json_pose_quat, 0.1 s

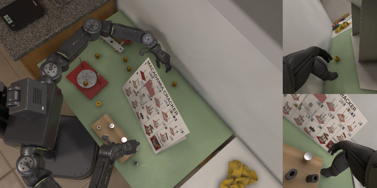R 467 -65 119, 0 0 -100, 87 50 0, 54, tips 13 6 104, 20 73 105, 5 73 105, -8 34 55, -18 33 50. L 609 396 83, 16 -29 -94, -86 44 -28, 40, tips 12 -13 105, 20 -66 105, 6 -65 105, -8 -34 56, -18 -33 50. Base. Camera 488 -278 1550, 1 33 -94, 99 10 4
{"right": {"position": [0.467, -0.065, 0.119], "rotation": [0.002, 0.501, 0.866, 0.000], "gripper": 0.054, "thumb": [0.013, 0.006, 0.104], "index": [0.020, 0.073, 0.105], "middle": [0.005, 0.073, 0.105], "ring": [-0.008, 0.034, 0.055], "little": [-0.018, 0.033, 0.050]}, "left": {"position": [0.609, 0.396, 0.083], "rotation": [0.006, 0.505, -0.847, 0.166], "gripper": 0.040, "thumb": [0.012, -0.013, 0.105], "index": [0.020, -0.066, 0.105], "middle": [0.006, -0.065, 0.105], "ring": [-0.008, -0.034, 0.056], "little": [-0.018, -0.033, 0.050]}, "base": [0.000, 0.000, 0.000]}

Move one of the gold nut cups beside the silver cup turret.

{"right": {"little": [-0.018, 0.033, 0.049]}, "left": {"position": [0.656, 0.379, 0.060], "rotation": [-0.004, 0.534, -0.830, 0.164], "thumb": [0.013, -0.013, 0.105], "ring": [-0.009, -0.034, 0.055]}}
